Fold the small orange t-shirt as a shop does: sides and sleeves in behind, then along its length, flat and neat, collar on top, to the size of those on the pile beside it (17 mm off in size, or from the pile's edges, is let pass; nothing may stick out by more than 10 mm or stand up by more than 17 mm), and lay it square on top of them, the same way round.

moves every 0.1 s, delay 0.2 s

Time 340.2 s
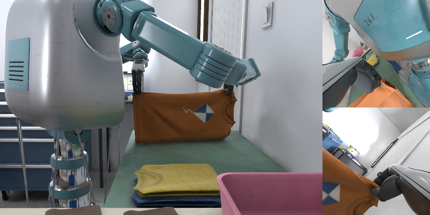C509 R570527528499579562502438579000t515542622i521556625m504556625e532498422 L477527524500600492493508599000t513456622i521445624m505446625e423495593

R500518482501500500500 L501518481503500500500
R501518482501500500500 L501519482503500500500
R500518483502500500500 L500518482502500500500
R500518484 L500518482502500500500
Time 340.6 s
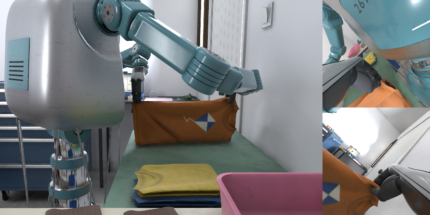C509 R570534521499578563502437578000t515542622i521556625m504556625e527502418 L477534517500600496493504600000t513456622i521445624m505446625e426499589

R500518484501500500500 L500518483503500500500
R500517484 L500517483503500499500
R500516485501500500500 L500517484503500499500
R501517485502500500500 L500517484503500500500
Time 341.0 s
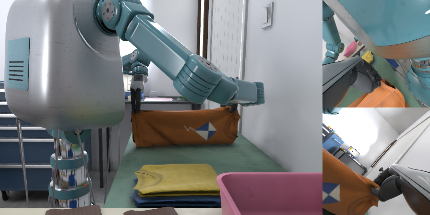C509 R570542513499576565502435576000t515542622i522556625m504556625e522507417 L477543509500600501493499600000t513456622i521445624m505446625e429502584

R501517486e494506499 L500517484503500500500
R500516486501500500500 L501517485503500500500
R500516486 L500517485503500500500
R500517486501500500500 L500517485
